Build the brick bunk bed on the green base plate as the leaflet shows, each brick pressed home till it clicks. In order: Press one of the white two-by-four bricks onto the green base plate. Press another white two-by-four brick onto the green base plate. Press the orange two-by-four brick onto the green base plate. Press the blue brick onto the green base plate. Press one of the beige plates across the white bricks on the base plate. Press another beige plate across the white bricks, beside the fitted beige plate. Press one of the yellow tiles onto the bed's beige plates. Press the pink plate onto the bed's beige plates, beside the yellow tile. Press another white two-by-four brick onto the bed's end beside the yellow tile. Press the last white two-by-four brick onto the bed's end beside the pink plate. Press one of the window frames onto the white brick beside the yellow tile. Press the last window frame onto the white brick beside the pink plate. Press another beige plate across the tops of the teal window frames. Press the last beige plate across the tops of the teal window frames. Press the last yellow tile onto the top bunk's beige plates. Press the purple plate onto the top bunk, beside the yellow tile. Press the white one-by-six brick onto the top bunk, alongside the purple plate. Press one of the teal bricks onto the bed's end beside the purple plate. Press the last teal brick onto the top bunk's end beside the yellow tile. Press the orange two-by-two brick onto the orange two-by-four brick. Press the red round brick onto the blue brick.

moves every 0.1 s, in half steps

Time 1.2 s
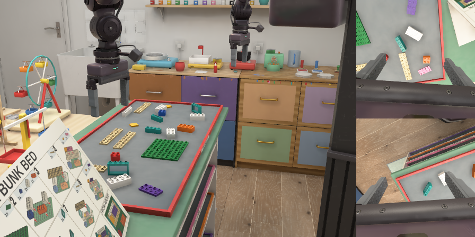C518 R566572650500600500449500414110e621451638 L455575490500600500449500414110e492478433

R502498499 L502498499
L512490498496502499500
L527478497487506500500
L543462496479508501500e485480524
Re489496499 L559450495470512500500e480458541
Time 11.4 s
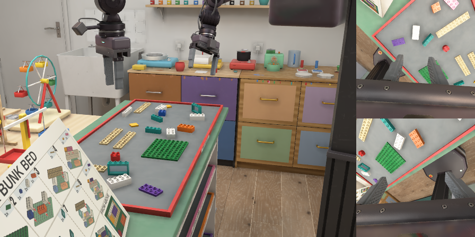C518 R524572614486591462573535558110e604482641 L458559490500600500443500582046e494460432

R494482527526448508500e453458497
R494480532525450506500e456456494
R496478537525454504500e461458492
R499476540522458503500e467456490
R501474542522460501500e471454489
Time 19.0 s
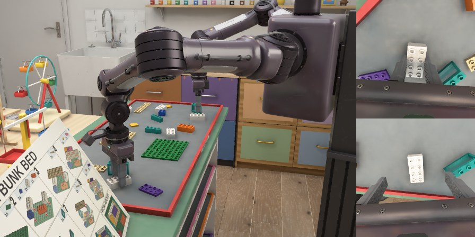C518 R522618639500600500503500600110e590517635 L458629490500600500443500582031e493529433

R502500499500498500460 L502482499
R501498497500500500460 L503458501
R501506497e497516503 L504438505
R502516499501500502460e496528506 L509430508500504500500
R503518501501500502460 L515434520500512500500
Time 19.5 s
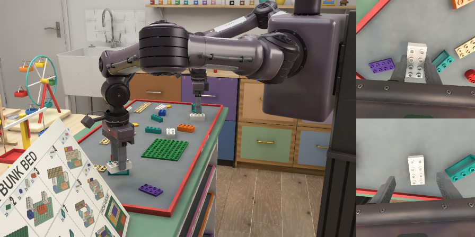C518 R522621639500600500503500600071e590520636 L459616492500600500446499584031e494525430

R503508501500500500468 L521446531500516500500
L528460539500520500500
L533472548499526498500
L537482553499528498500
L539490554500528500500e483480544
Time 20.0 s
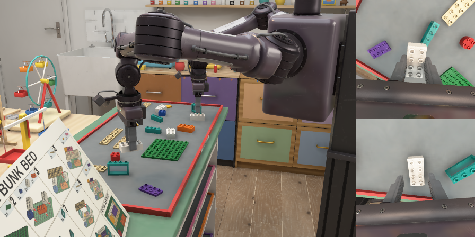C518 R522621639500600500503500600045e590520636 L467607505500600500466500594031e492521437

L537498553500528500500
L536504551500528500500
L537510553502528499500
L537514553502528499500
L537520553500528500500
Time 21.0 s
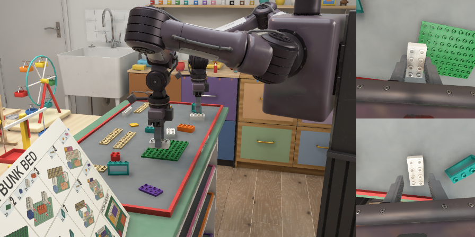C518 R522621639500600500503500600045e590520636 L486619535500600500519500598031e484519465

L522536528500516500500
L515532518502512499500
L507520508
hold
L501500497
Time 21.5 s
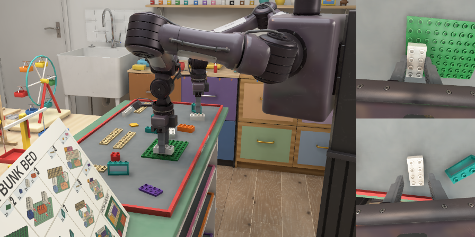C518 R522621639500600500503500600045e590520636 L488625538501600500526500596031e483523472

hold
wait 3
R499498496 L501496497
hold
hold
hold
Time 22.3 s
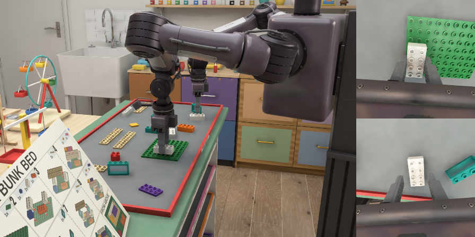C518 R522621639500600500503500600045e590520636 L488625538501600500526500596031e483523471

L506500492
L508500487
L505500490
hold
hold
hold
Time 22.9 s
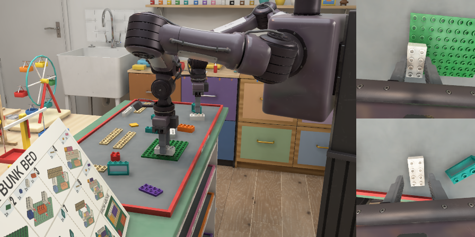C518 R522621639500600500503500600045e590520636 L489625537501600500526500597031e483523470

L502504499
L502508499501498502500
L502510499
L501510497
L501514497
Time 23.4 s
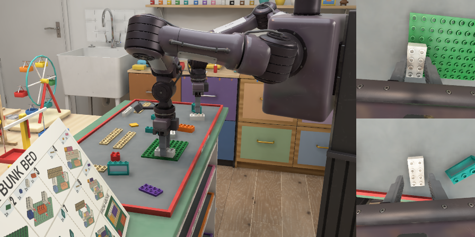C518 R522621639500600500503500600045e590520636 L489627537500600500525500597031e483524471

L501520497
L501526497500500500500
L501532497
hold
hold
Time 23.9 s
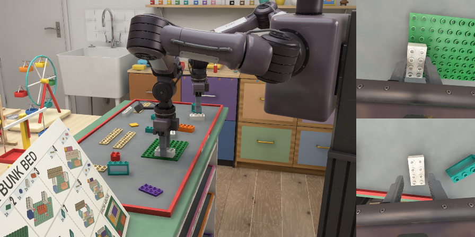C518 R522621638500600500503500600045e589520636 L489627537499600500525500597031e483524472

L501532496
hold
hold
L501516496
L501502496
L501496497e501490497
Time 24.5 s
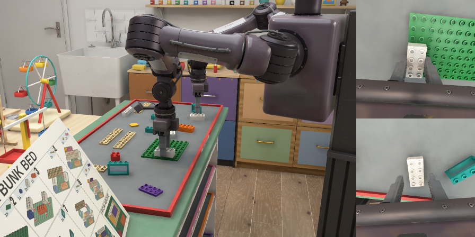C518 R521622639500600500503500600045e589521636 L489627537500600500526500597031e483525471

L501492497e501492504
L503492497
hold
hold
hold
hold
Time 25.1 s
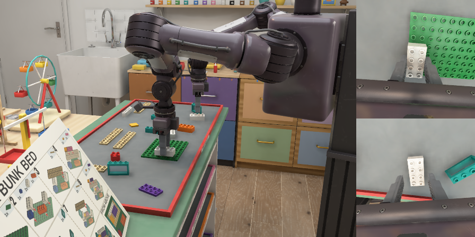C518 R522621639500600500503500600045e590520636 L489626537500600500525500597031e483523471

L500500500
L502504499
L501506497
L499504498
hold
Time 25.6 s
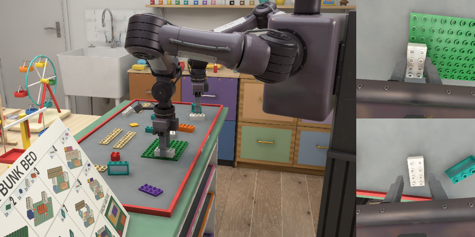C518 R522621639500600500503500600045e590520636 L489627537500600500526500597031e483524471

L499500498
L501500496
L503500497500500500500
hold
L504500501
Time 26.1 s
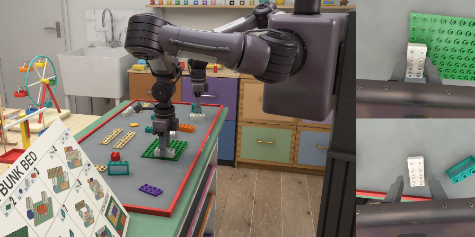C518 R522621639500600500503500600045e590520636 L489627537500600500526500597031e483524471

L503502501
L502510499
L501518497
L501524497
L501528497
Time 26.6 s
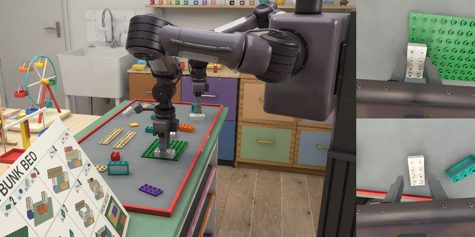C518 R522621639500600500503500600045e589520636 L489628537499600500525500597031e483524472

L501526497
hold
hold
R498512501e496516501 L501514497
R497524503500502500500e495532504 L501504497
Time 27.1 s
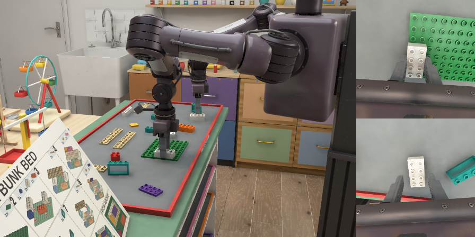C518 R522624639500600500503500600045e589522636 L489628537500600500526500597031e483525472

R499528503 L501502497
R502526499
R503518497
R501512497
hold
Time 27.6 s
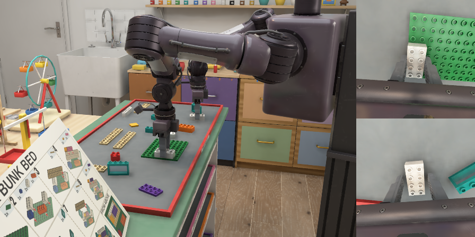C518 R521629639500600500504500600045e588526637 L489628537500600500526500597031e483525471

hold
R501500497500500500476 L501502497500500500510
L501502497500500500509
hold
hold
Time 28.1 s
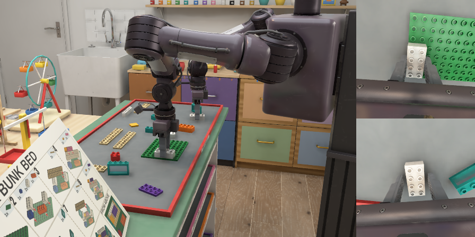C518 R521630639500600500504500600041e588527637 L489628537500600500526500597037e483525471

hold
hold
R502496499 L500496500
R502484499 L500484500
R501472496 L502472499
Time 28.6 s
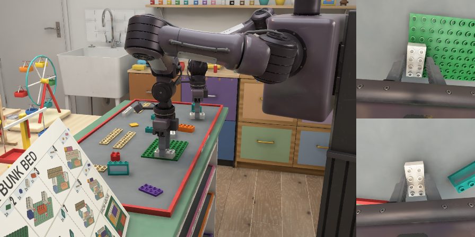C518 R521627639500600500504500600030e589526637 L489626537499600500525500597040e483524471

R498464488 L503464497
R494458477500502500500 L501462496
R487456456500504500500 L500466487500504500500e505478490
R481460439502506499500 L501472477499506498505
R474468422502506499500 L500480458500510500500
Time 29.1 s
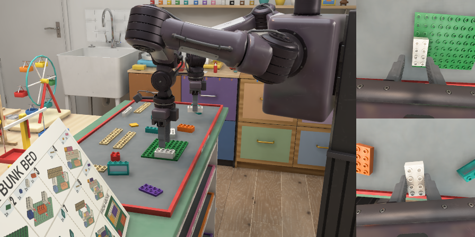C518 R518617628500600500507500600030e588521636 L489617533500600500529500596040e484519467

R470474411500508500500 L498484439500514500500
R470480405500508500500 L496488421500518500500
R469488403500508500500 L500492411500520500500
R470496405500508500500e442498467 L500496420500518500500
R469500407498508501500e440490459 L499498435500514500500
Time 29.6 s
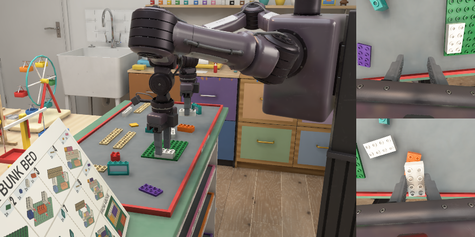C518 R509613602500600501515499599030e575520629 L488615512500600500544500590045e488519445

R469504407498508501500e440488453 L499498454500510500500
R469508409500508500500e439500451 L501498472498508501500
R469512409500508500500e441512450
R470514411498508501500 L503498497
R476518422499508503500
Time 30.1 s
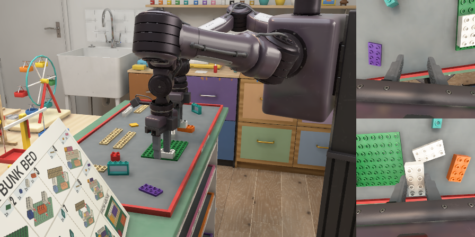C518 R500617576501600500523500597030e559521615 L488615507500600500549500587045e491520438

R482520434501506502500 L503498501
R487524456500504500500
R493526473
R498526488
R501522497
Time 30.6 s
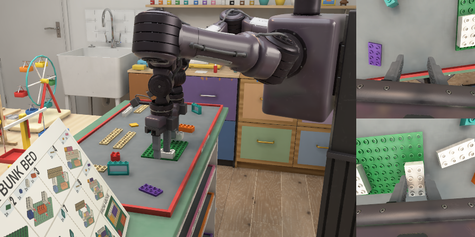C518 R497624567501600500526500597030e552526608 L488615507500600500549500587045e491520438

R503510501501500502500
hold
hold
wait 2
R505500503
hold
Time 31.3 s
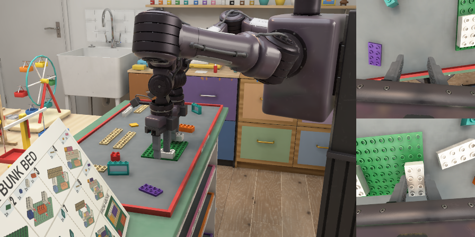C518 R497625567500600500526500597030e552527608 L488615507500600500549500587045e491520438

hold
R503498501
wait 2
R503504503
R505510503
R505510503
R503510501
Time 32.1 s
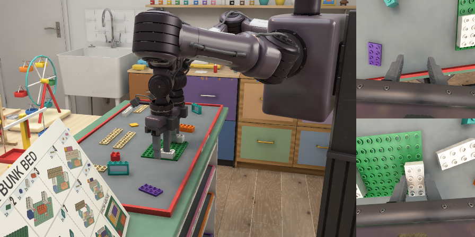C518 R497627568500600500526500597030e552528608 L488615507500600500549500587045e491520438

R503514501
R503518501
R503524501
R503528501
R503524501
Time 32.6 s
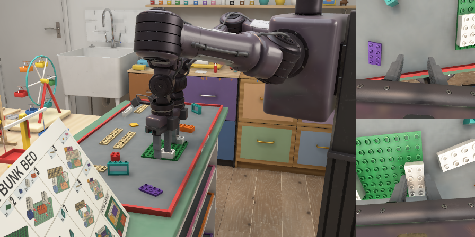C518 R497628568500600500526500597030e552529608 L489615507499600500549500587045e491520439

hold
hold
R503514501
R503504501500500500510
R503502501500500500509
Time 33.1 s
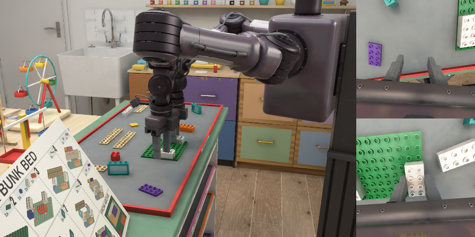C518 R497628568500600500526500597030e552529608 L488615507500600500549500587045e491520439

hold
hold
R504496499
R504484499
R504472501
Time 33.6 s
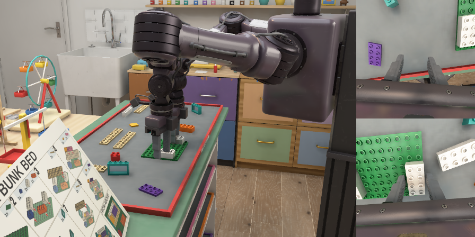C518 R497626568500600501526500597039e552528608 L488615507500600500549500587045e491520438

R503464501
R503460503
R508466510
R510472522500500500505
R516478541e520482521
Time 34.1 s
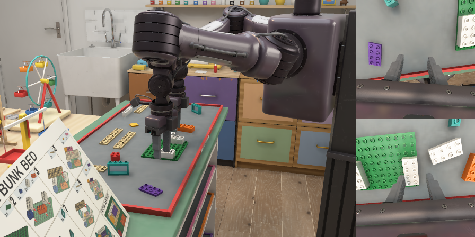C518 R498617571500600501525500597039e555523611 L488615507500600500549500587045e491520438

R522482558e530482532
R528486575500498500500e539488542
R532490588e547490545
R533492592500498500500
R533494592
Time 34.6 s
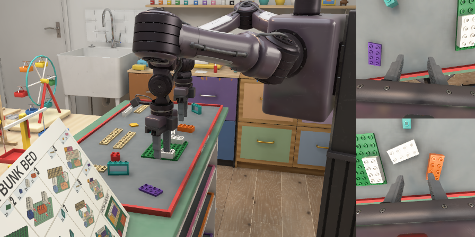C518 R506615594500600501524500597044e567519623 L488615507500600500549500587045e491520438

R531494593500498500500
R533498592499496498500
R533500592
R531500593500498500500
R531500593e538496519
